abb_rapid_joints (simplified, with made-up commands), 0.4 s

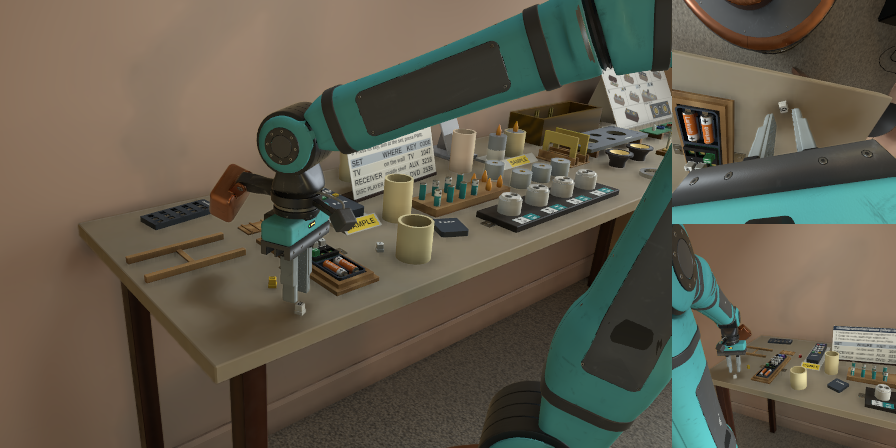R joints -48 -20 135 0 65 5, 299 268 39, 0 0 -100, -69 73 0, 24. Camera -440 479 470, 86 -31 -39, -33 -94 3
MoveAbsJ [-48.2,-19.7,134.9,0.2,64.8,4.9], v10, fine, tool0;
g_MoveTo 24.0;

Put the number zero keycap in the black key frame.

MoveAbsJ [-48.5,-19.5,136.7,0.3,62.9,6.4], v50, fine, tool0;
